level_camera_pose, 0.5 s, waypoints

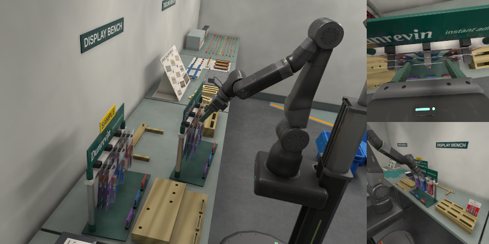R 162 626 1268, -52 85 14, 27 1 96, 91. Base. Camera 880, 5 47 88, 99 -10 0
R540657567448585514527501596091 B500500500

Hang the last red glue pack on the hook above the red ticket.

R548647580448585514526501596091
